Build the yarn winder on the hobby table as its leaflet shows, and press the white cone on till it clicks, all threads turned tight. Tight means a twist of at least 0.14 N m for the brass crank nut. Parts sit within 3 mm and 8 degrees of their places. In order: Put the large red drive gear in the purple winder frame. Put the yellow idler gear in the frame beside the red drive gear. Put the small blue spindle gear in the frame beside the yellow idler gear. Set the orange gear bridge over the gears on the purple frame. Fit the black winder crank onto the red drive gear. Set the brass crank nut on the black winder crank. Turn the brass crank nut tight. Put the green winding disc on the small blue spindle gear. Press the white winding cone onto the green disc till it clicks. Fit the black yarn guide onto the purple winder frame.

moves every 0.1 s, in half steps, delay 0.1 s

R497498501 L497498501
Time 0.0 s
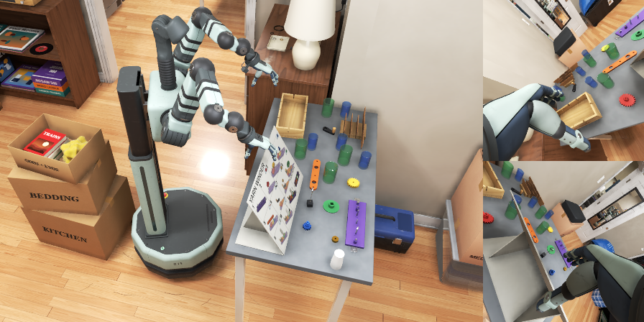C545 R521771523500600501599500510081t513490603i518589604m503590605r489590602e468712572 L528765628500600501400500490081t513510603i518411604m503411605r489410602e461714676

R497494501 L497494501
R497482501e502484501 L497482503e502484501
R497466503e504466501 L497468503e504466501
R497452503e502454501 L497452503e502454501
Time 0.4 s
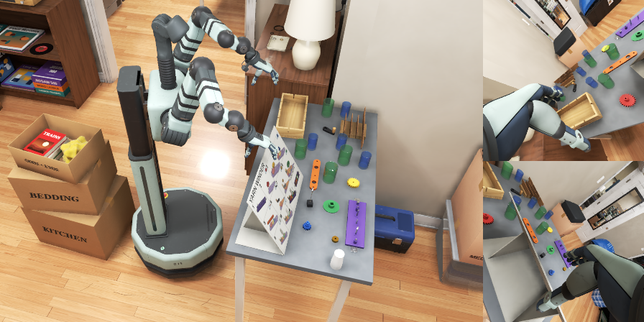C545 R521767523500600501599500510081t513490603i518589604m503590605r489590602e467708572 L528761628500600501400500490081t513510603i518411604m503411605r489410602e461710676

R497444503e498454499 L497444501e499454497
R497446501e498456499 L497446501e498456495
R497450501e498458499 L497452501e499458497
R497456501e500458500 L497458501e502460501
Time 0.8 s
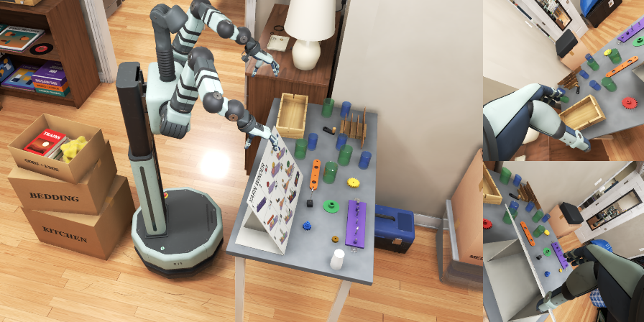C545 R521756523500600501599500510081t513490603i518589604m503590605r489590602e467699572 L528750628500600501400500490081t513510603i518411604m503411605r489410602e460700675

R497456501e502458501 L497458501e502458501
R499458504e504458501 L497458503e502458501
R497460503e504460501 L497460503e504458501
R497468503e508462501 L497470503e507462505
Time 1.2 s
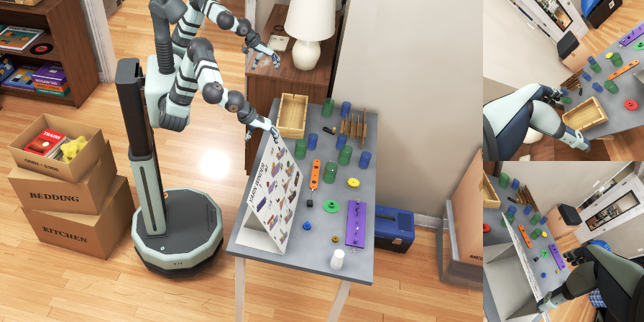C545 R521747523500600501599500510081t513490603i518589604m503590605r489590602e467690572 L528742628500600501400500490081t513510603i518411604m503411605r489410602e460691675

R497482501e506476500 L497482501e508476503
Le504492501
hold
hold
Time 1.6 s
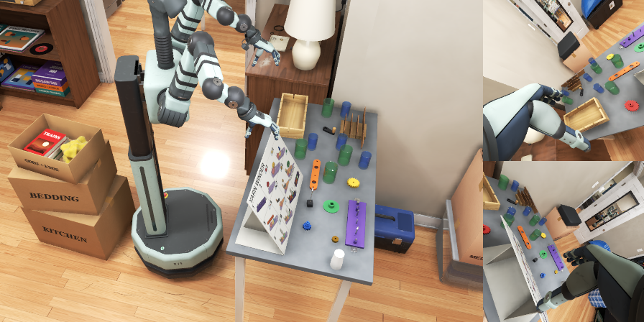C545 R521746523500600501599500510081t513490603i518589604m503590605r489590602e468686572 L528740627500600501400500490081t513510603i518411604m503411605r489410602e461688676

L497498503
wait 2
Li501500500r500513501
Li502500500m501500500r500537494
Lm502500500r502553471
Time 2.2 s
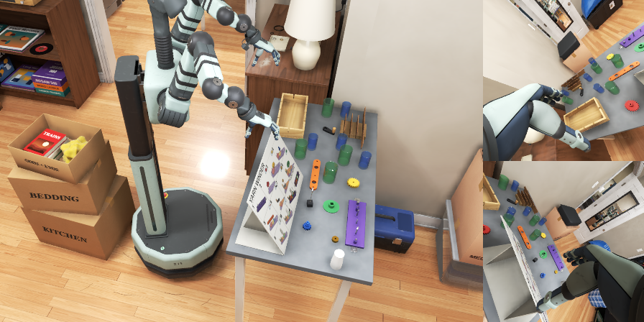C545 R521745523500600501599500510081t513490603i518589604m503590605r489590602e468686572 L528740628500600501400500490081t513510603i518411604m503411605r489417603e461688676

Lr502542456
hold
hold
Lr500501494
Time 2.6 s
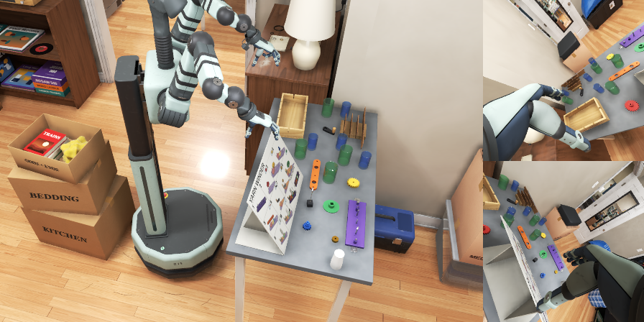C545 R521745523500600501599500510081t513490603i518589604m503590605r489590602e468686572 L528740628500600501400500490081t513511603i520411604m505411605r491466561e461688676

Lt500499500i500504501m500501500r500500496
L510498502t500496501i500507501m500504500
L528498500t500493501i500510501m500508500
L556500499500498500500t500490501i500510500m500510500
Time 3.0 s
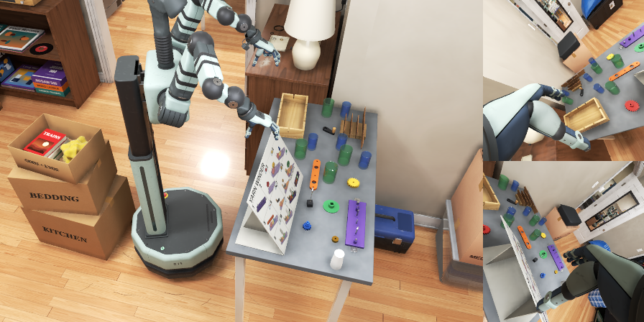C545 R521745523500600501599500510081t513490603i518589604m503590605r489590602e468686572 L530740627500600501400500490081t513508604i520417605m505413605r491467556e462689674

L581502500500496500500t500489501i500510500m500511500
L593510509501496498500t500489500i500511500m500511500
L593522519499496497500t500489500i500511500m500511500
L565540539499496497500t500490500i500511500m500512500
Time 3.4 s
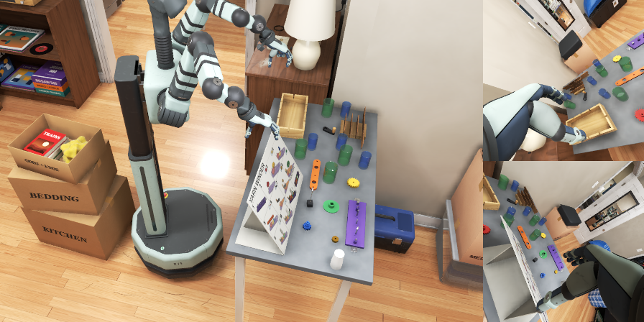C545 R521746523500600501599500510081t513490603i518589604m503590605r489590602e468686572 L547741628499600501401499488055t513496605i520430606m505426605r491467556e471695666

L528558557499494497500t500489500i500504500m500511500
L489572571499494497500t500491500i500505500m500505500
L460582573498494499500t500497500m500504500
L450578565500496500500t500497500
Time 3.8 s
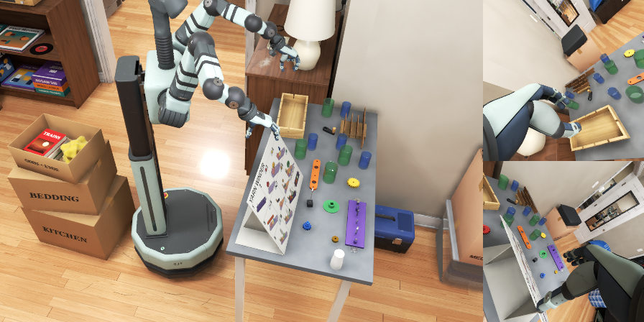C545 R521745523500600501599500510081t513490603i518589604m503590605r489590602e467686572 L552755639500600500401500484034t513484605i520438606m505437605r491467556e474698680

L455568552500496500500t500494499i500504499m500505499r500500499
L469550533t500499500i501500500m500501500e502516546
L480532518500498500500t499500500i500499500
L490516509t500502500
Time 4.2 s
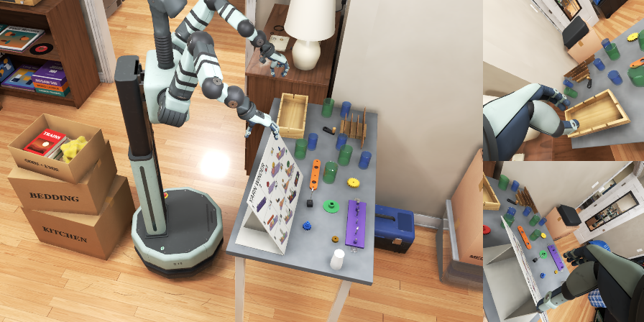C545 R521745523500600501599500510081t513490603i518589604m503590605r489590602e468686572 L544768649500600499402500482028t513481604i520441605m505440605r491467555e474700690

L494506504
hold
hold
hold
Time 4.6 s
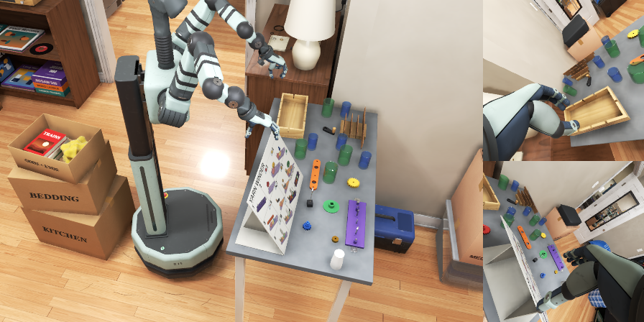C545 R521745523500600501599500510081t513490603i518589604m503590605r489590602e467686572 L543769650500600500402500481030t513482604i520439605m505439605r491467555e474700691

L497498501
L497498503
L497496503
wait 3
B500500498
B500499489
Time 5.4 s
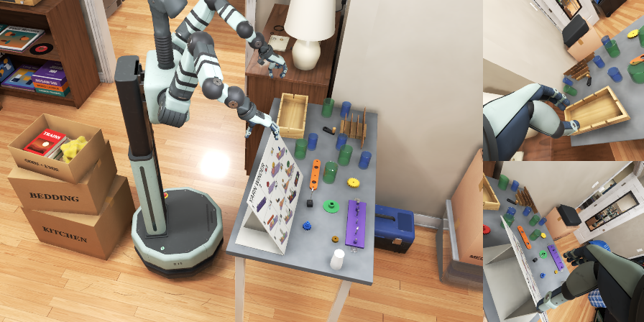C545 R521745523500600501599500510081t513490603i518589604m503590605r489590602e467686572 L543769650500600500402500481030t513482604i520439605m505439605r491467555e474700691

B501497475
B502496461
B502495448
B502493438
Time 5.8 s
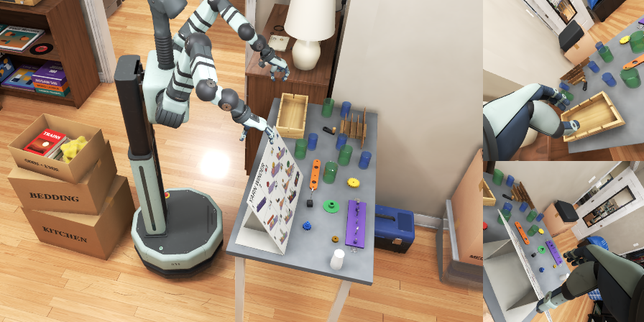C545 R513745514500600501600500502081t513490603i518589604m503590605r489590602e463686565 L546769638500600499401500490030t513482604i520439605m505439605r491467555e482700683

B502492431
B503492427
B503492425
B502492427
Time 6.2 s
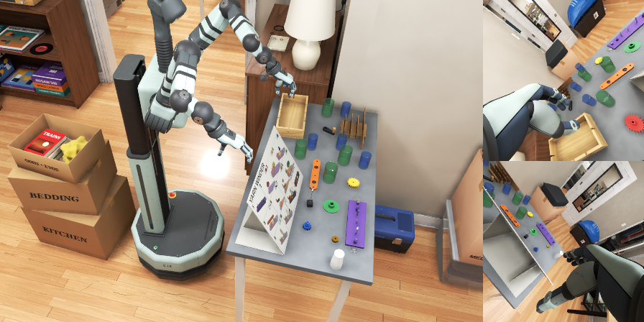C545 R491745492500600501598500481081t513490603i518589604m503590605r489590602e453686553 L549769607500600500401500510030t513482604i520439605m505439605r491467555e496700664

B502493433
B502494441
B502495451
B501496464
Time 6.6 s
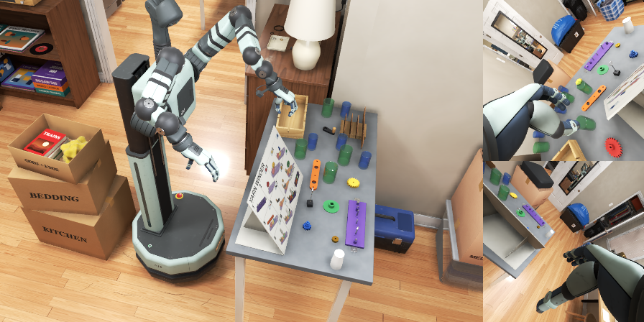C545 R467745477501600501593500463081t513490603i518589604m503590605r489590602e442686545 L546769579500600500404500529030t513482604i520439605m505439605r491467555e504700646

B501498479
L500500506
hold
hold
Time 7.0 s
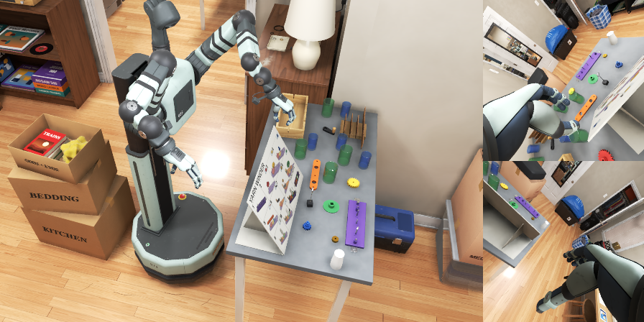C545 R460745474501600501591500458081t513490603i518589604m503590605r489590602e440686543 L544769571500600500406500534030t513482604i520439605m505439605r491467555e505700642

hold
hold
L508504512
L523514530500498500500
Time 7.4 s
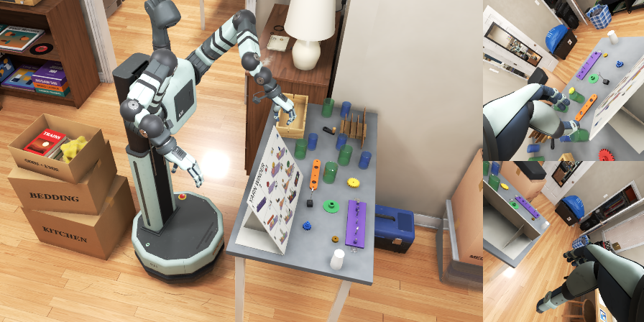C545 R461745474501600501591500458081t513490603i518589604m503590605r489590602e440686543 L544769572500600500406500534030t513482604i520439605m505439605r491467555e506700643

L532534552
L533556567500496500500
L520582573500494500500
L501604571500494500500
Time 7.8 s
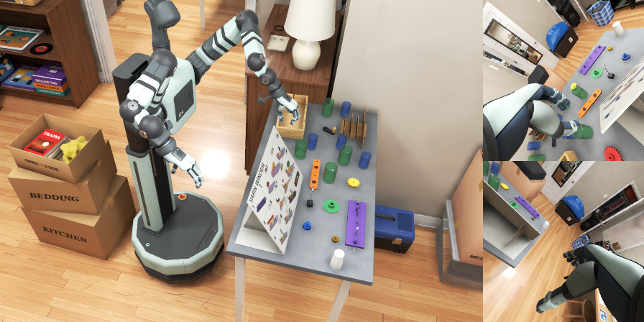C545 R461745474501600501591500458081t513490603i518589604m503590605r489590602e440686543 L551778583500600500405500532030t513482604i520439605m505439605r491467555e511705652

L484614560501494498500e537550527
L477620551501494498500
L474622546500494500500
L478620543500494500500
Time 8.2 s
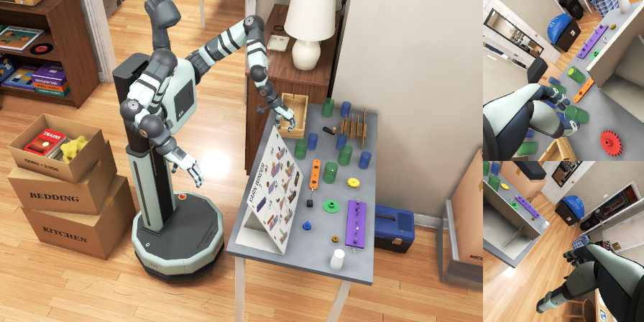C545 R461745474501600501591500458081t513490603i518589604m503590605r489590602e440686543 L548803595500600500404500528030t513482604i520439605m505439605r491467555e519716655

L482606538
L486590531500496500500e529560498
L490562520
L494538511
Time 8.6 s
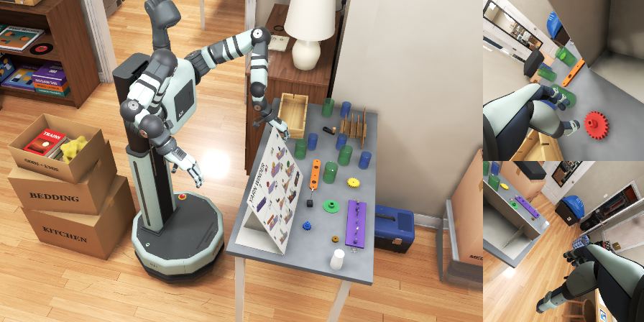C545 R461745474501600501591500458081t513490603i518589604m503590605r489590602e440686543 L545824602500600500403500524030t513482604i520439605m505439605r491467555e524728654

L499518504
hold
L498498499
hold
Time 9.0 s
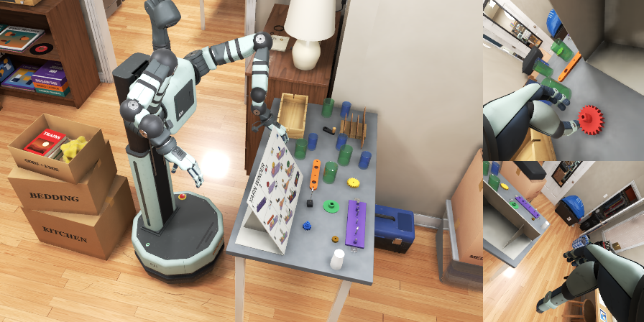C545 R461745474501600501591500458081t513490603i518589604m503590605r489590602e440686543 L545828602500600500403500524030t513482604i520439605m505439605r491467555e525730654

L497500501
L496512500
L492524497
L491536497
L491542497501502498500
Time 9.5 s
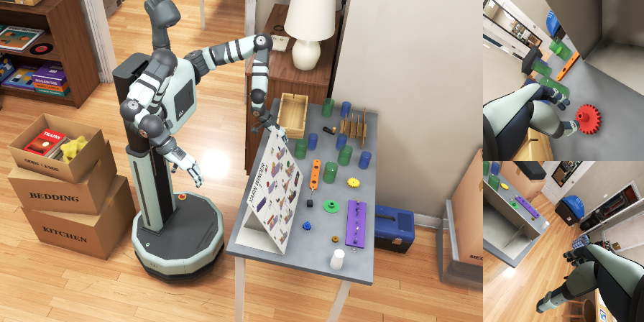C545 R461745474501600501591500458081t513490603i518589604m503590605r489590602e440686543 L544831602500600500403500524030t513482604i520439605m505439605r491467555e526733652

L492538499
L496528500
L497514501
hold
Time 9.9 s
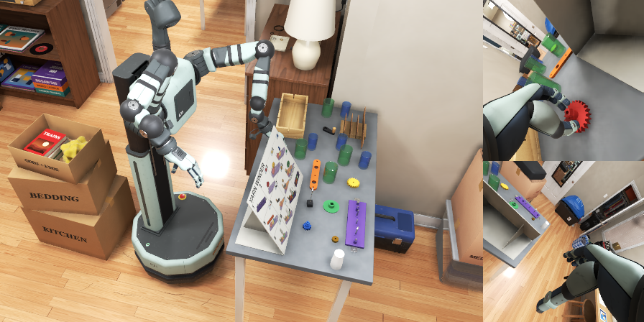C545 R461745474500600501591500458081t513490603i518589604m503590605r489590602e440686543 L543839602500600500403500525030t513482604i520439605m505439605r491467555e527737649

hold
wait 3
L498498499
hold
hold
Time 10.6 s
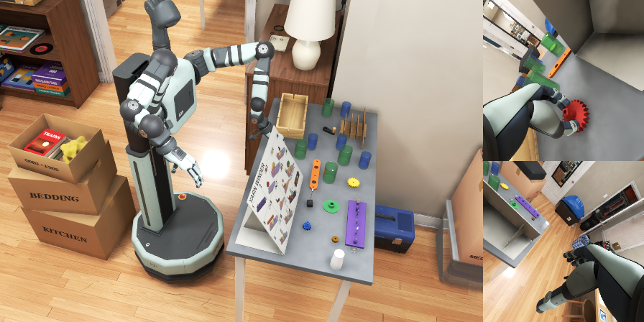C545 R461745474501600501591500458081t513490603i518589604m503590605r489590602e440686543 L543839601500600500403500525030t513482604i520439605m505439605r491467555e527737649

hold
Lt500496500i500503500m500504500
Lt500495500i500505500m500505500
Lt500495500m500505500
Lt500496500i500505500m500505500
Lt500496500i500505500m500505500
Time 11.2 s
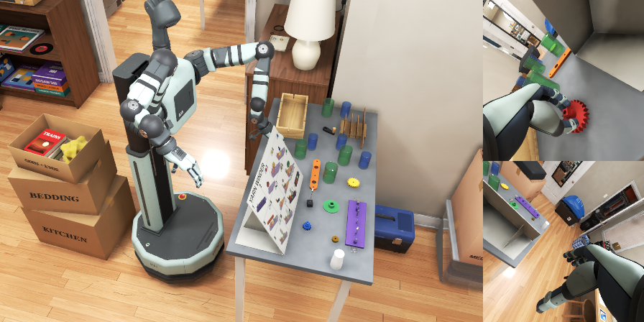C545 R461745474501600501591500458081t513490603i518589604m503590605r489590602e440686543 L543839601500600500403500525021t513478604i520444605m505444605r491467555e527737649

Lt500496500i500505500m500505500
Lt500496500i500505500m500505500
Lt499500500i500505500m500501500
Lt500501500i500505500
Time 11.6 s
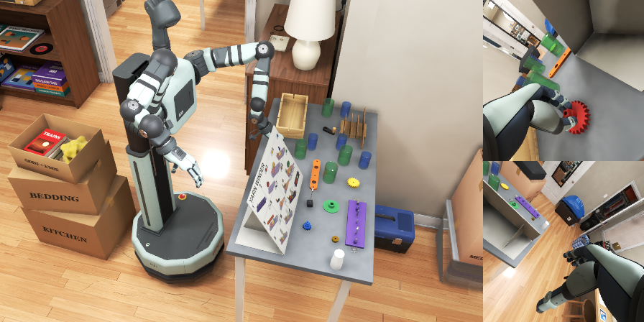C545 R461745474501600501591500458081t513490603i518589604m503590605r489590602e440686543 L543839601500600500403500525013t513475605i520449606m505448606r491467555e527737649

Lt500498500i500501500m500502499
Lt501489497i500503498m500506497
Lt502482494i499505497m500508496r500500497
L499492502i499506498
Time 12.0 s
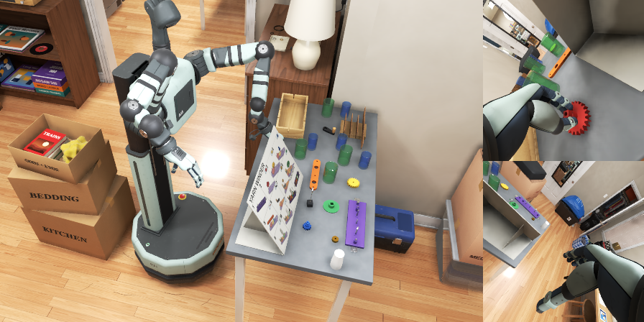C545 R461745474501600501591500458081t513490603i518589604m503590605r489590602e440686543 L543839601500600500403500525011t513474605i520451605m505449605r491467555e527737649

L499476502t501485495i499506498m499508497
L504450501r500500498
L509426503500504500500m499509497r500500498e484454537
L523406508500508500500t501485495i498506498m500509496r500500498
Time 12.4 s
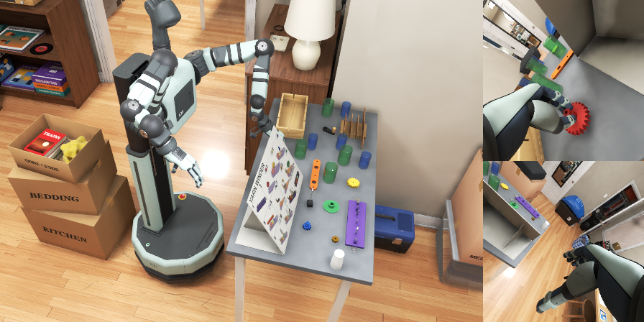C545 R461745474500600501591500458081t513490603i518589604m503590605r489590602e440686543 L544832601500600500403500525009t513472604i520453605m505450605r491467552e525731653

L539394515499512502500m500509496r500500498
L559394520499512502500t501484495m500509496r500499498
L574404525500512500500i499507498r500499498
L576420526500512500500i499507497
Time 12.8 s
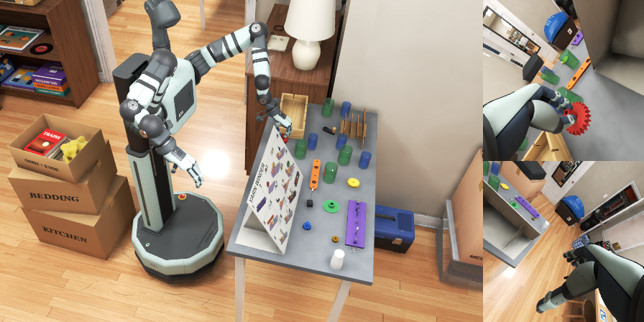C545 R461745474501600501591500458081t513490603i518589604m503590605r489590602e440686543 L554810604500600500406500533008t514472604i519452605m505450606r491466549e518720668

L573436523500510500500
L558454517t500485494m500510495r500499499
L537470509e500504506
L519482505e501504503
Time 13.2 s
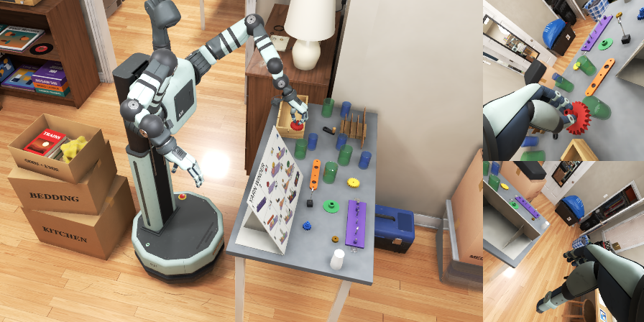C545 R461745474500600501591500458081t513490603i518589604m503590605r489590602e440686543 L568798609500600500408500539008t513472604i520453605m505450606r491465548e516719673

hold
Lt501486496i499505499m499509496r500499499
hold
hold
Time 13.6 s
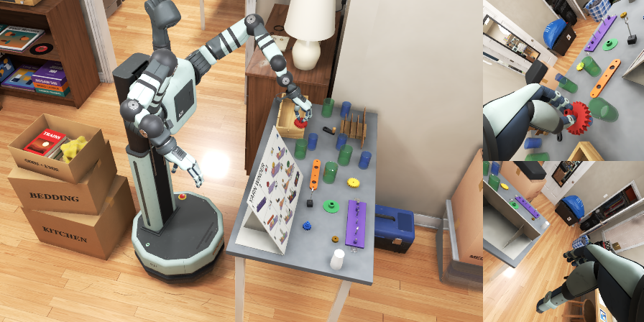C545 R461745474501600501591500458081t513490603i518589604m503590605r489590602e440686543 L570797609500600500408500538008t513472604i520453605m505450606r491464547e516719673

hold
hold
hold
L497500501500502500500
hold
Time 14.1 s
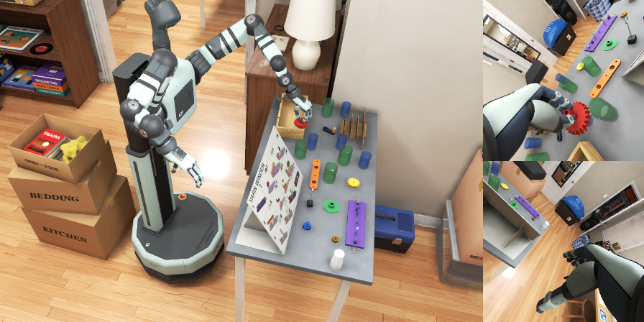C545 R461745474501600501591500458081t513490603i518589604m503590605r489590602e440686543 L570797609500600500408500539008t513472604i520453605m505450606r491464547e516719673

hold
L498498499
hold
B502502494
B506506484
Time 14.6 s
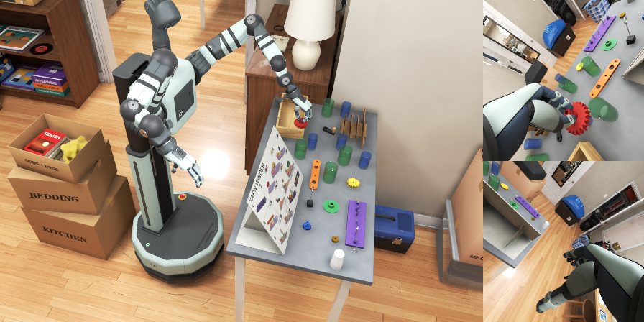C545 R461745474501600501591500458081t513490603i518589604m503590605r489590602e440686543 L570797609500600500408500539008t513472604i520453605m505450606r491464547e517720673

B511512472
B515516462
B519520452
B523523443
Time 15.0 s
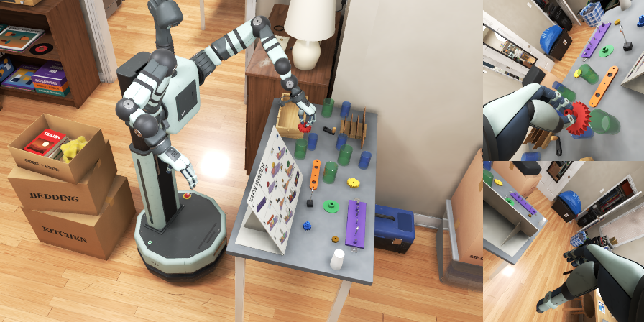C545 R455745473501600501587500450081t513490603i518589604m503590605r489590602e441686544 L576797597500600500412500547008t513472604i520453605m505450606r491464547e531720665

B526526435
B529528428
B531530423
B532531420
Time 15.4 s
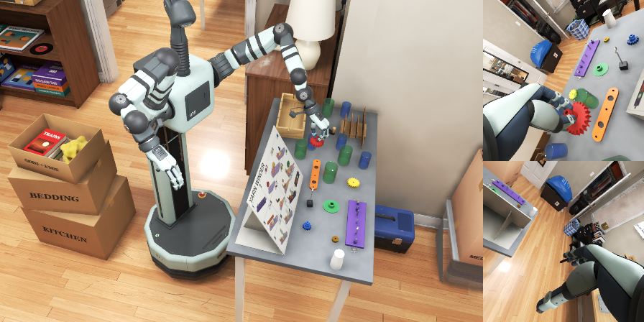C545 R443745474501600500575500434081t513490603i518589604m503590605r489590602e443686546 L586797571500600500423500564008t513472604i520453605m505450606r491464547e556720645

B533531419
B533531420
B532531421
B530529425
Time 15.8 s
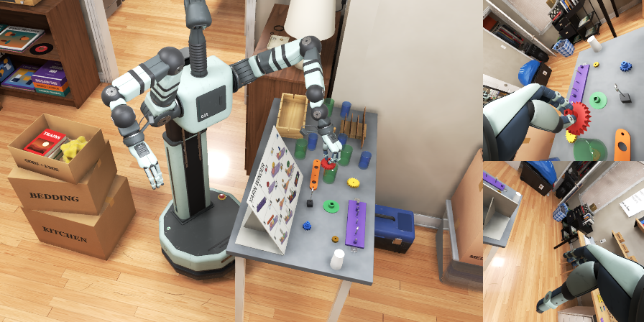C545 R430745477501600500558500418081t513490603i518589604m503590605r489590602e446686547 L591797538500600500440500580008t513472604i520453605m505450606r491464547e579720617

B528527431
B525525437
B521522446
B518518454
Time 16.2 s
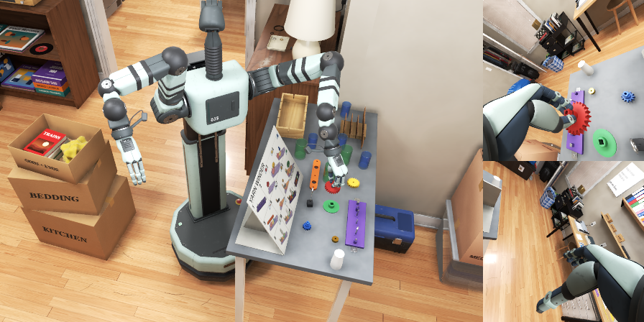C545 R419745482501600500540500408081t513490603i518589604m503590605r489590602e448686547 L589798510500600500457500590008t513472604i520453605m505450606r491464547e593720591

B514514465
B509510476
B505505488
hold
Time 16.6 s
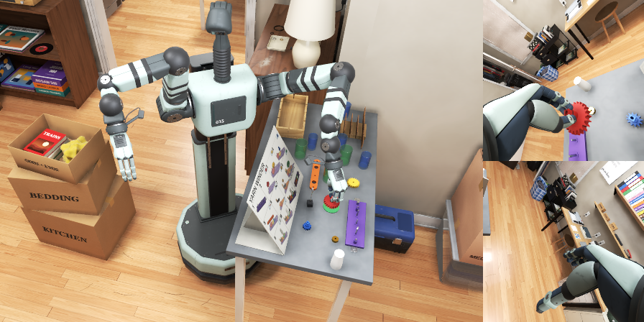C545 R414745484501600500532500405081t513490603i518589604m503590605r489590602e449686547 L586798496500600500466500594008t513472604i520453605m505450606r491464547e596719580

hold
hold
hold
hold
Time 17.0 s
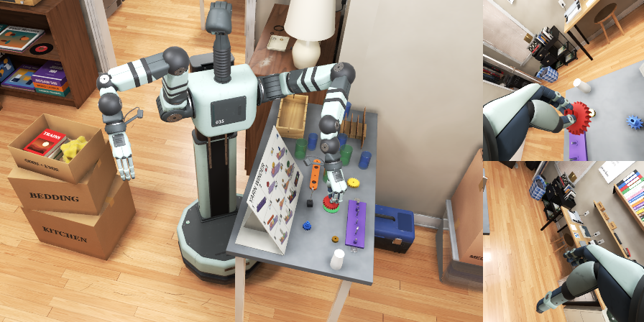C545 R413745485501600500531500405081t513490603i518589604m503590605r489590602e449686547 L586797497500600500466500594008t513472604i520452605m505450606r491464547e596720580

L514508497498502499500
L528518493498504499500
L548530490496506500500
L566542484493508502500
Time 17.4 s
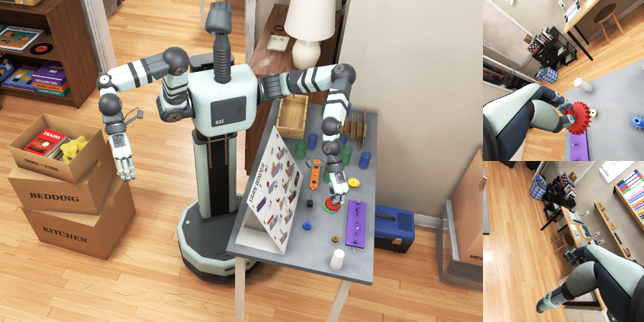C545 R413745485501600500531500405081t513490603i518589604m503590605r489590602e449686547 L590800495500600499468501595008t513471604i520452605m505450606r491464547e598723580

L584552480489512500500
L592556476489514500500t501486495i499507497m500510495
L585556483489512500500t501484494i498508496m500511494
L566548488492510499500t502482493i498509496m500512494
